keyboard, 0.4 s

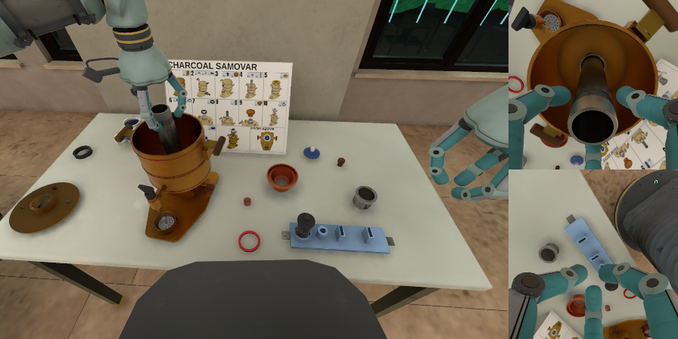R 302 263 215, 0 100 0, -92 0 -39, 15, tips 0 -16 146, 13 7 146, -13 8 146. L -211 300 439, -1 100 0, -86 -1 51, 53, tips 0 35 147, 30 -17 146, -30 -17 147. Base. Camera 571, 0 74 67, 100 0 0

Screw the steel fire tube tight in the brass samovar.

R> x1 L> i1 q48 x1
